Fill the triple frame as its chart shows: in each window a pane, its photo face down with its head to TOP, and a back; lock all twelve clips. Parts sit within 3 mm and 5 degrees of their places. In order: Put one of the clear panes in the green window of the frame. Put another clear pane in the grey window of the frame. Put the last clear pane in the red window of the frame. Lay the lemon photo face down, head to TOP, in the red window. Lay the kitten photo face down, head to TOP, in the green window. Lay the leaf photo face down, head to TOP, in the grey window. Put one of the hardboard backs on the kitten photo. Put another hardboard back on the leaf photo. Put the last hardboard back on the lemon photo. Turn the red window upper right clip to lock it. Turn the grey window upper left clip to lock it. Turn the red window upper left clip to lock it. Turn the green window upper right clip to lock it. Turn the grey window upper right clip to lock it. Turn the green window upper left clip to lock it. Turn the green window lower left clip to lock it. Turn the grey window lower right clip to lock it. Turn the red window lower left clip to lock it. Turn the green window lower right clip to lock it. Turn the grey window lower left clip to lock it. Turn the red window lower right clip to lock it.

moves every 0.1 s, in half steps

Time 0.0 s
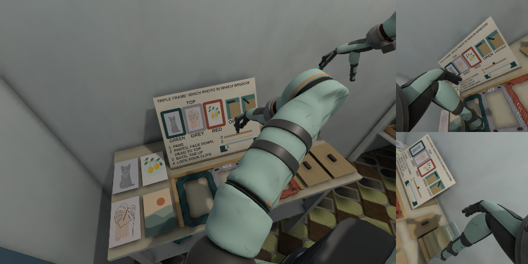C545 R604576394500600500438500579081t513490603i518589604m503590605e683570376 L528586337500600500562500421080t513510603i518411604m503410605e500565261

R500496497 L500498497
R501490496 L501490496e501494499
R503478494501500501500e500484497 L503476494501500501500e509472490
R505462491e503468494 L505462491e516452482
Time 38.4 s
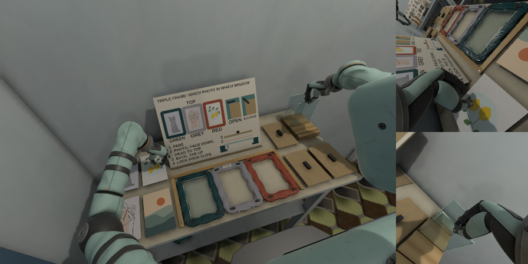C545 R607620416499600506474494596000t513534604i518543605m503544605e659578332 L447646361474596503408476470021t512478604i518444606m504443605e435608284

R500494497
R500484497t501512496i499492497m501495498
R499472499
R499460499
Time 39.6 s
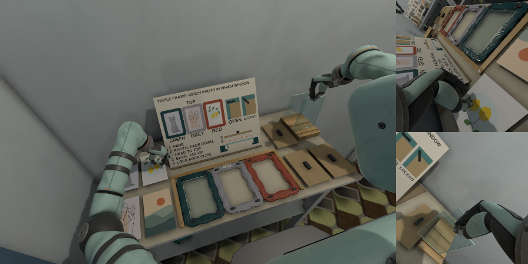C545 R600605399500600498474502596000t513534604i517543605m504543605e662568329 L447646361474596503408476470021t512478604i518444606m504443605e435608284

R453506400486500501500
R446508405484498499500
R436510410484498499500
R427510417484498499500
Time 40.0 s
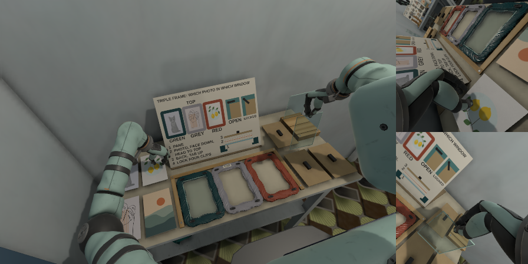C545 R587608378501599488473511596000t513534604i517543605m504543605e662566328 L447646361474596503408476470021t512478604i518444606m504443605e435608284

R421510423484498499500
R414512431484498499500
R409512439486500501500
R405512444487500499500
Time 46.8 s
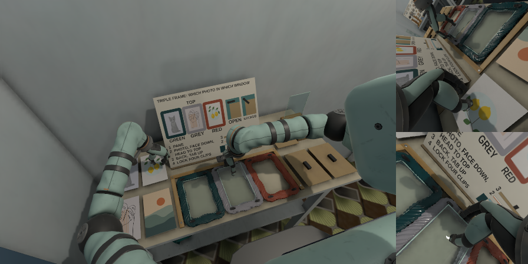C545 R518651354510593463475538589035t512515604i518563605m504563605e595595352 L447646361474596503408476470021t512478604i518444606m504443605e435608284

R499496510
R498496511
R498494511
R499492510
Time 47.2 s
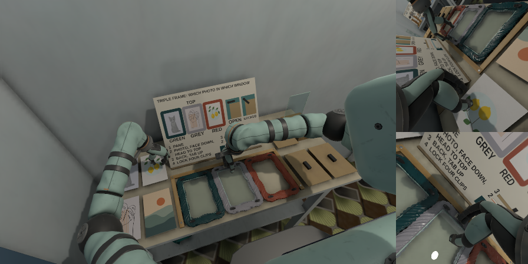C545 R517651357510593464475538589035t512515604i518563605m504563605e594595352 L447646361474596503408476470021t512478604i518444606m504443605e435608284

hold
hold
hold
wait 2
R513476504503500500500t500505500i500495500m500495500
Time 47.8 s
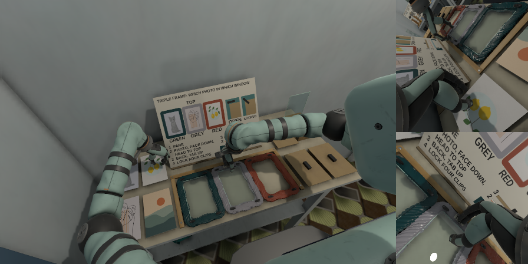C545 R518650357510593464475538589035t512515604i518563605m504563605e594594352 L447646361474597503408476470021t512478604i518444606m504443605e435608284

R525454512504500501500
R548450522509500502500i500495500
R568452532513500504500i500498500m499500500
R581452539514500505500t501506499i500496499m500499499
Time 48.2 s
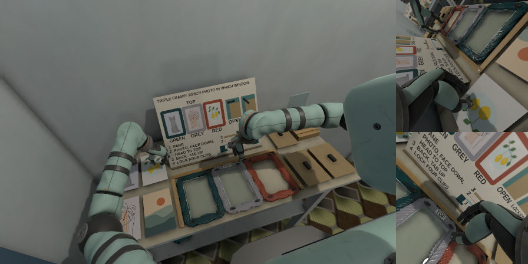C545 R529640364507596472474529592026t512520604i518558605m503559605e605588354 L447646361474597503408476470021t512478604i518444606m504443605e435608284

R587452541516500503500t500499500i500499500m499500500e588480496
R586454543516500503500t501504499i500496499m500498499
R586454543516500503500t500499501i500501501m500499501
R586454543516500503500t500502500i500498500
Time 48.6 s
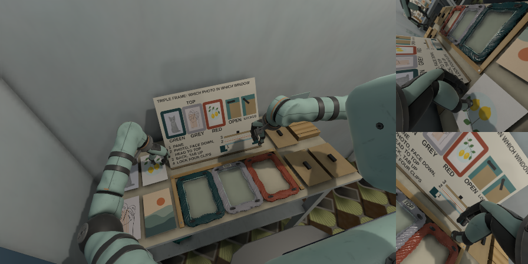C545 R548630374504599484473516595021t513522604i518556605m503557605e625583352 L447646361474597503408476470021t512478604i518444606m504443605e435608284

R586454543516500503500t500507499i500496499m500498500
R587454544516500503500t500499500i500502500m501500500
R586456545516500503500i500503500m500501500
R585460553516500503500m500501500
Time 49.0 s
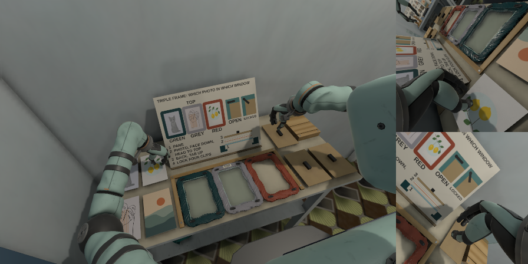C545 R567621385501600496473504596021t513523604i518557605m504557605e643577344 L447646361474596503408476470021t512478604i518444606m504443605e435608284

R583464557513500504500
R580470564511500502500
R576476571509500502500
R572482576507500501500
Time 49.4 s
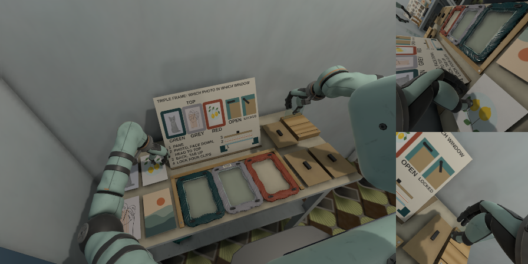C545 R584615400498600503472496596023t513522604i518557605m503557605e654573337 L447646361474596503408476470021t512478604i518444606m504443605e435608284

R568486580
R562492583
R558496585
R554496584
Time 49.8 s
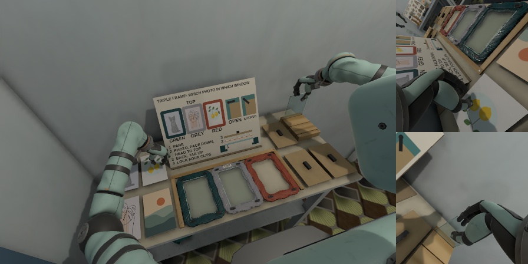C545 R598614419498600504472496596023t513522604i518557605m503557605e653574337 L447646361474596503408476470021t512478604i518444606m504443605e435608284

R550498575
R537498555
R521498533
R506496514
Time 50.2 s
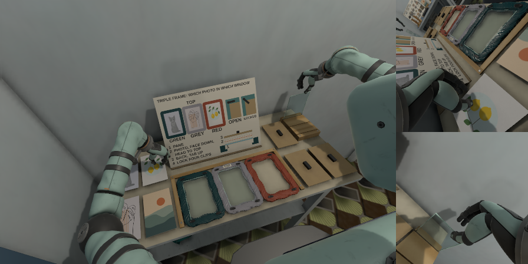C545 R605614431498600504472496596023t513522604i518557605m503557605e648576341 L447646361474596503408476470021t512478604i518444606m504443605e435608284

hold
hold
hold
R500498497
hold
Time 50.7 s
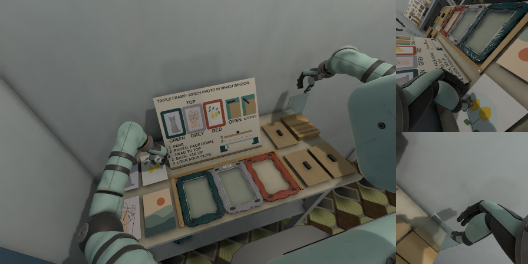C545 R605614431499600505472495596023t513522604i518557605m503557605e648576341 L447646361474596503408476470021t512478604i518444606m504443605e435608284

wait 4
R497496497
R496496496
R498496496
hold
hold
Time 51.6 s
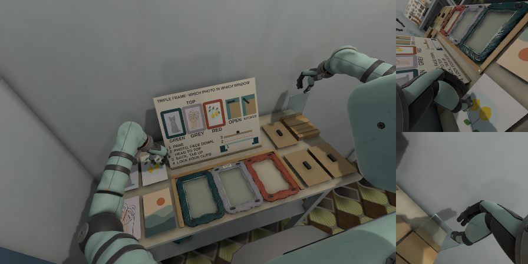C545 R605614431499600505472495596023t513522604i518557605m503557605e648576341 L447646361474596503408476470021t512478604i518444606m504443605e435608284

R497506494
R495518490500502500500
R497524492
R498524496
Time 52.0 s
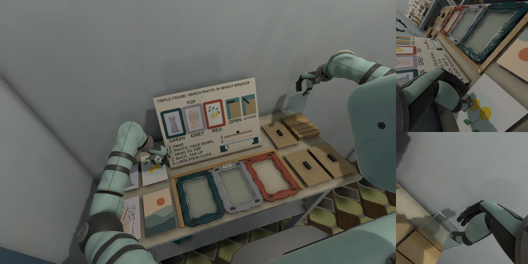C545 R604618430499600505473495596023t513522604i518557605m503557605e648578341 L447646361474596503408476470021t512478604i518444606m504443605e435608284

R498520496
R500514497
R500506497
hold
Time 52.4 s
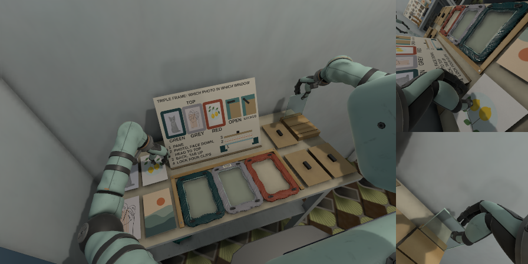C545 R604622430499600505473495596023t513522604i518557605m503557605e648579341 L447646361474596503408476470021t512478604i518444606m504443605e435608284

hold
Rt500502500i500498500m500498500
Rt500504500i500496500m500495500
Ri500496500
Rt500504500i500496500m500495500
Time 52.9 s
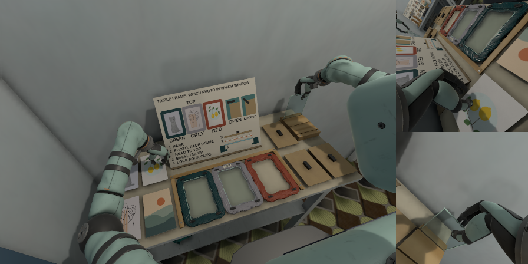C545 R604622430499600505473495596016t513525604i518554605m503553605e648579341 L447646361474596503408476470021t512478604i518444606m504443605e435608284

Ri500496500m500495500
Rt500503500i500496500m500495500
Rt500503500i500495500m500495500
Rt500503500i500495500m500495500
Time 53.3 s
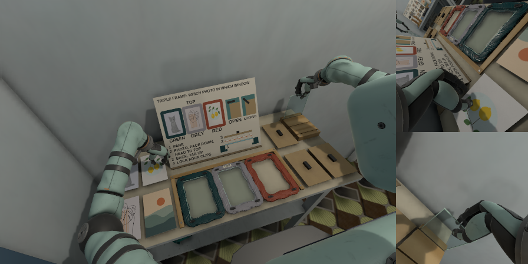C545 R604622430499600505473495596008t513528604i518549605m503548605e648579341 L447646361474596503408476470021t512478604i518444606m504443605e435608284

Rt500503500i500495500m500495500
Rt500503500i500495500m500495500
Rt500503500i500495500
Rt500504500
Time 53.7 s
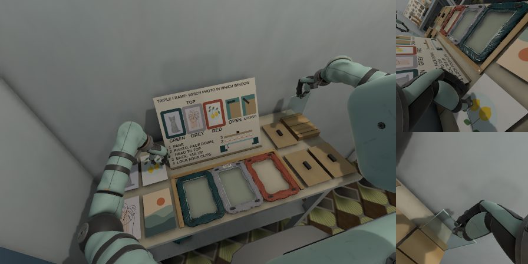C545 R604622430499600505473495596000t513531604i518544606m503543606e648579341 L447646361474596503408476470021t512478604i518444606m504443605e435608284

Rt499500500i500499500
Rt500505498i499496498m500498498
Rt501510496i499493496m500496497
Rt501513495i499492496m500495497
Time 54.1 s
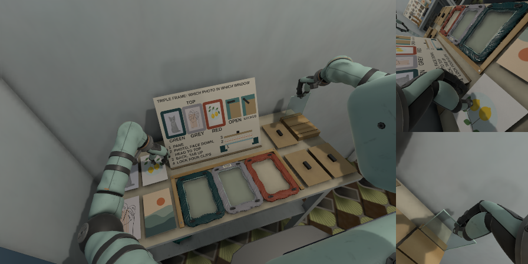C545 R604622430499600505473495596000t513532604i518542605m503542605e648579341 L447646361474596503408476470021t512478604i518444606m504443605e435608284

hold
hold
R499484499
R499472499
R499458499
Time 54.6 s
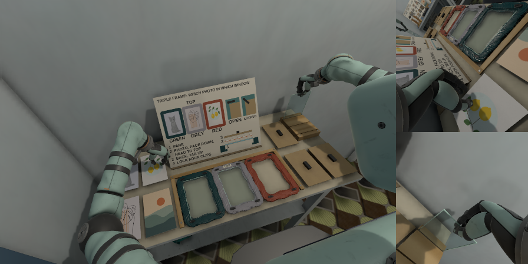C545 R604619430499600505473495596000t513532604i518542605m503542605e648578341 L447646361474596503408476470021t512478604i518444606m504443605e435608284

R499448499
R500446497
R498450493
R493464472499500499500
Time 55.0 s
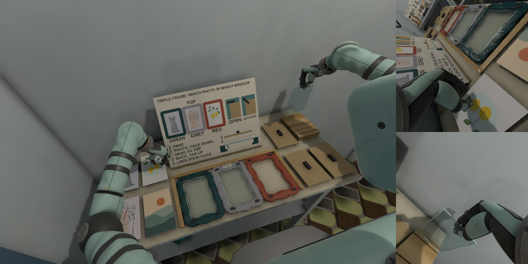C545 R604609430499600505473495596000t513532604i518542605m503542605e648574341 L447646361474596503408476470021t512478604i518444606m504443605e435608284

R489482447496500499500
R483494420492500500500
R478500402489500501500
R475502394489498498500
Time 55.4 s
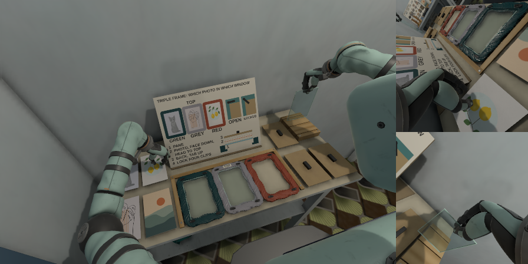C545 R600607414499600500473500596000t513533604i518542605m503542604e656570335 L447646361474596503408476470021t512478604i518444606m504443605e435608284

R474504392487498499500
R469506394486500501500
R465506396486500501500
R458508397484498499500
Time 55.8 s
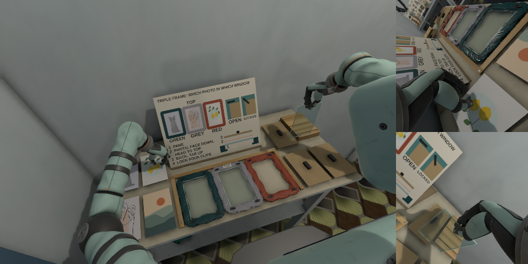C545 R593609390500600492473508596000t513533604i518542605m503542604e661565329 L447646361474596503408476470021t512478604i518444606m504443605e435608284

R450510400483498498500
R442514407480500498500
R435516411479500500500
R425520419479498500500
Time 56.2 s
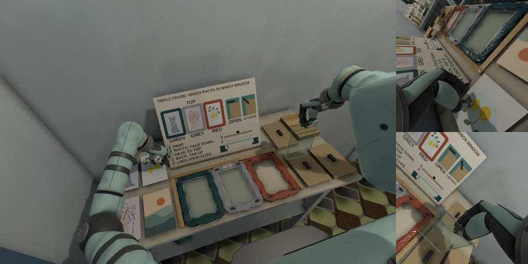C545 R581612370501598479473520594000t513533604i518542605m503542604e658565332 L447646361474596503408476470021t512478604i518444606m504443605e435608284

R421520426477498498500
R422520432477498498500
R425518437482498499500
R444512455487500499500
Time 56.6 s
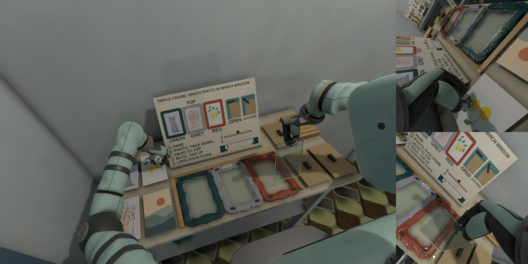C545 R564617354503594465472535589000t513533604i518542605m503542604e645569344 L447646361474596503408476470021t512478604i518444606m504443605e435608284

R465506471490500499500
R485502484
hold
hold
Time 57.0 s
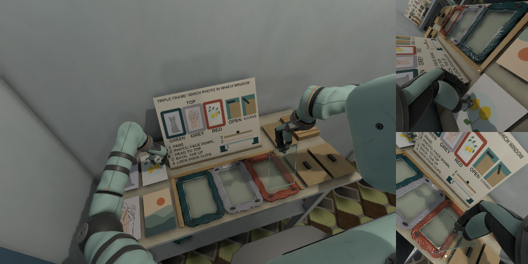C545 R559618350504592461472539588000t513533604i518542605m503542604e640569347 L447646361474596503408476470021t512478604i518444606m504443605e435608284

hold
hold
hold
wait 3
R503498500
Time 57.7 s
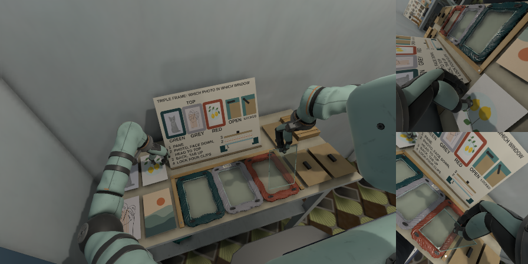C545 R559618350503592461472539588000t513533604i518542605m503542604e640569347 L447646361474596503408476470021t512478604i518444606m504443605e435608284

hold
hold
hold
R501504499
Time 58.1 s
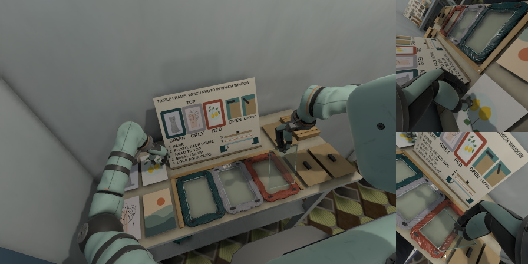C545 R559618351503592461472539588000t513533604i518542605m503542604e640569347 L447646361474596503408476470021t512478604i518444606m504443605e435608284

R500512500500498503500
R500516500
R501516499500500503500
R501514499
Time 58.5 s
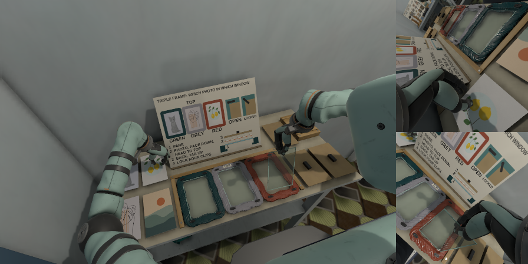C545 R559622351502592461471538588000t513533604i518542605m503542604e641572346 L447646361474596503408476470021t512478604i518444606m504443605e435608284

R501512499
R506508500
R506502500501498499500t500512496i499494498
R494502495504496493500
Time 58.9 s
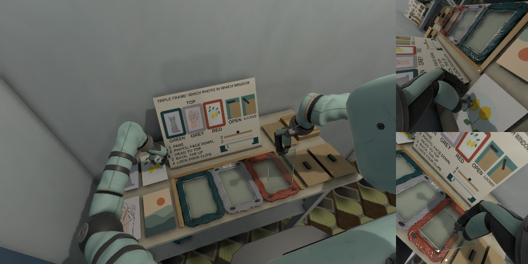C545 R560624351502592461470538588000t513533604i518542605m503542604e641574346 L447646361474596503408476470021t512478604i518444606m504443605e435608284

R481504488505494486500
R485500487502494489500
R495496487
R504494487
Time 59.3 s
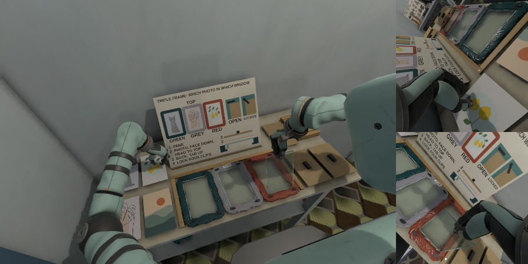C545 R558625349510592463470539587000t513533604i517543605m503542605e636573349 L447646361474597503408476470021t512478604i518444606m504443605e435608284

R506496487t500508497i500494498m501497499
R505500491t500503499i500498499m500499499
R501500496t500499500i500501500m500501500
R500502497t500499500i500502500
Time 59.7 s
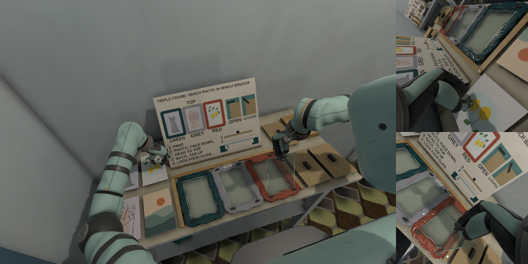C545 R558625348510592463470538587000t513532604i517543605m503543605e636573349 L447646361474596503408476470021t512478604i518444606m504443605e435608284

Rt500498500i500502500m500502500
R503500497t500498500i500503500m500503500
Rt500494500i500507500m500508500
Rt500493500i500509500m500510500
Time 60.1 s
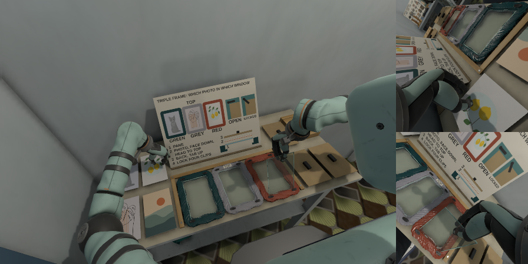C545 R558626348510592463470538587004t512529604i517547605m503546605e636573349 L447646361474596503408476470021t512478604i518444606m504443605e435608284

Rt500495500
Rm501505500
hold
hold
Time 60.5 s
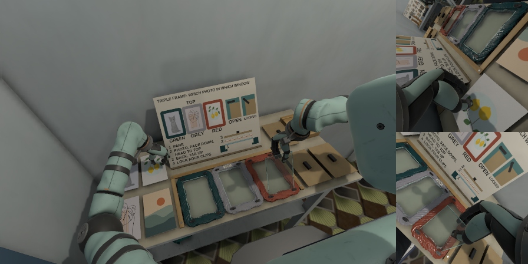C545 R558626348510592463470539587017t512525604i517554605m503555605e636573349 L447646361474596503408476470021t512478604i518444606m504443605e435608284

hold
R500502503t500498500i500502500m500502500
R498506509501502499500t500496500i500504500m500503500
R495510514
R494516522501502501500m500503500
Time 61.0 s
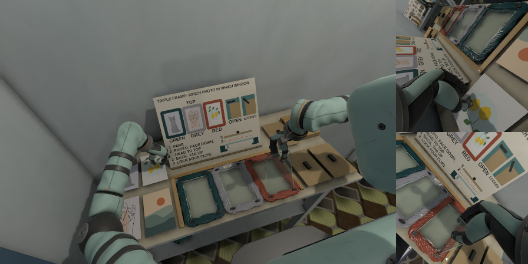C545 R558628350511592463471539588023t512522604i517557605m503557605e635574349 L447646361474596503408476470021t512478604i518444606m504443605e435608284

R494522524501502501500t500497500i500502500m500503500
R494526527501502499500t500497500i500503500m500503500
R494532527501502499500t500497501i500503500m500503501
R493536526503502500500t500497501i500503500
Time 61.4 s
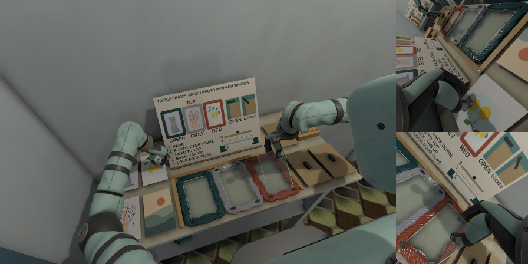C545 R556634356510592463472538588029t512519604i517560605m503560605e633579350 L447646361474596503408476470021t512478604i518444606m504443605e435608284

R494538522503502500500t500497500i500503500m500503500
R495540517
R495540514501502501500
R496538513503504500500
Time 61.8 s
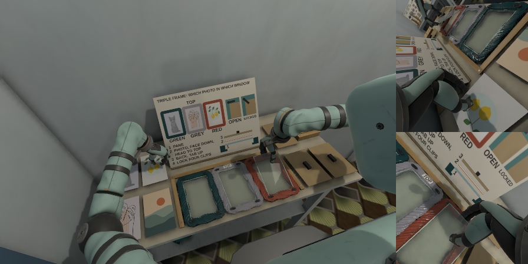C545 R554644361510593463474538589034t512516604i517563605m503563605e631586349 L447646361474596503408476470021t512478604i518444606m504443605e435608284

R498532509
R499526507
R499520504
R499514501
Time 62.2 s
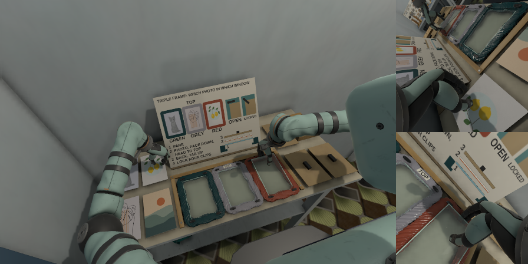C545 R554650363510593464475537589035t512516604i517563605m503563605e630590349 L447646361474596503408476470021t512478604i518444606m504443605e435608284

R500506506
R499498507
R498496509
R498496511
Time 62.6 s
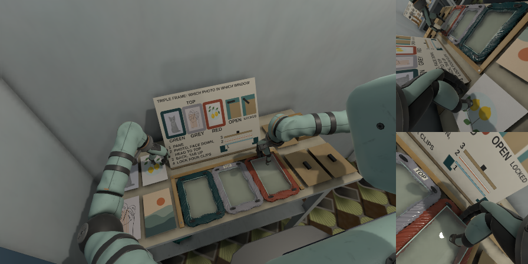C545 R553651365510593464475537589035t512516604i517563605m503563605e629591349 L447646361474596503408476470021t512478604i518444606m504443605e435608284

R498494511
R498494509
R499494504
R500496500
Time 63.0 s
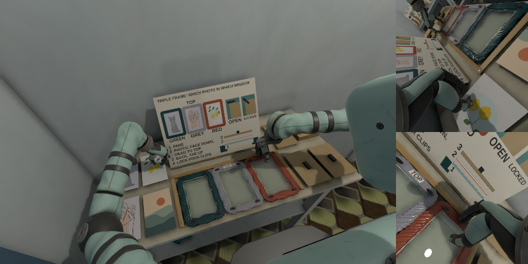C545 R553651367510593464475537589035t512516604i517563605m503563605e628591349 L447646361474596503408476470021t512478604i518444606m504443605e435608284

hold
hold
hold
L508508500501500499500
L514518502503500497500
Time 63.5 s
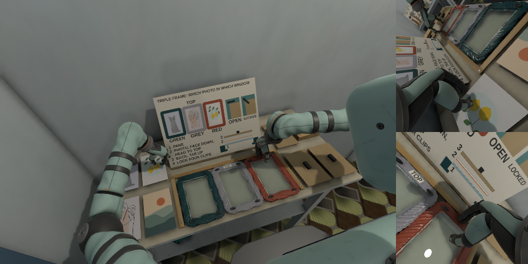C545 R553651367510593464475537589035t512516604i517563605m503563605e628591349 L447647361474597503407476470021t512478604i518444606m504443605e435608284

L514526502501498496500
L513530501
L507526501501500499500
L501518499
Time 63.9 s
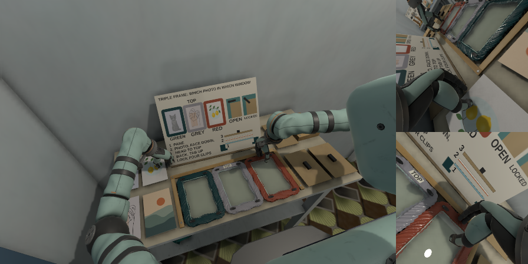C545 R553651367510593464475537589035t512516604i517563605m503563605e628591349 L450653362477597503407479469020t512478604i518444606m504445604e437612284

L491510495
L481502494m499496502
L478498494499498507500
L483496492495498514500m500499500
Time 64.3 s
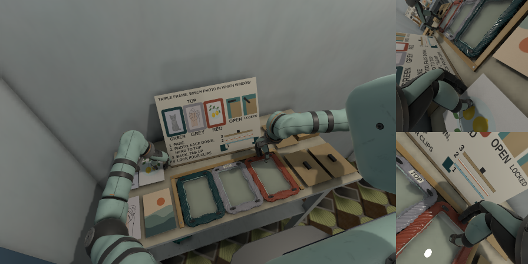C545 R553651367510593464475537589035t512516604i517563605m503563605e628591349 L446655361475597503408477469022t512478604i518444606m503443606e437612283

L493496493494498519500
L501500499495498520500m500501499
L504506498495498520500
L504508498495498517500
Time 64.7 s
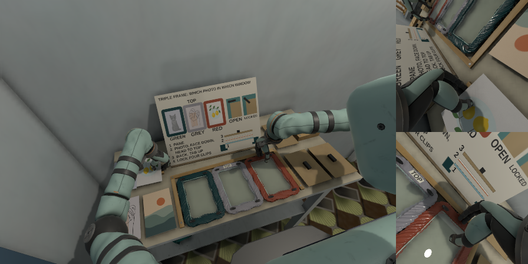C545 R553651367510593464475537589035t512516604i517563605m503563605e628591349 L445656361461592499413463469021t512478604i518445606m503443605e437611284

L501504499496498510500i500499500
Li500498500
Li500497500
Lm500498501
Li500497500
L496502499i501496501
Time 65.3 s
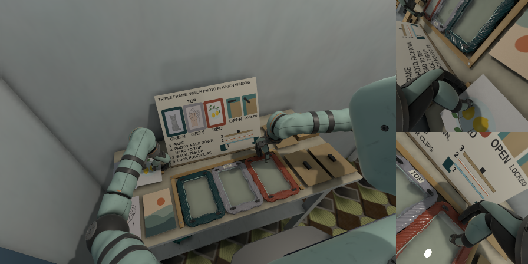C545 R553651367510593464475537589035t512516604i517563605m503563605e628591349 L445656361458591497414459469021t512478604i517445605m504444605e437610285

L494502497t500497500i500499501m500502500
L494502497t500495500i500502501m500505500
hold
Lt500496500i500503501m500505500
